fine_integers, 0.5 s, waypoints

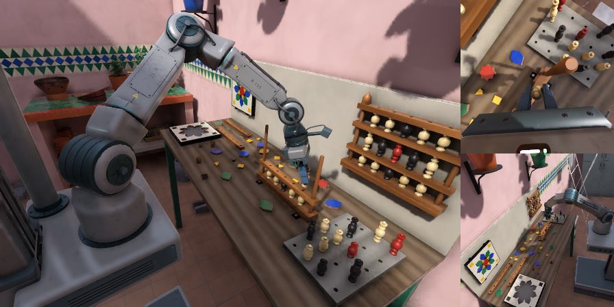R 603 -125 138, 18 -29 -94, -83 -55 1, 21. Base. Camera 48 -505 564, 50 73 -48, 83 -56 1
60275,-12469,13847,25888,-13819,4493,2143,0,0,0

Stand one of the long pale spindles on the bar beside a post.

60214,-12319,13090,25932,-13872,4632,27,5,0,1
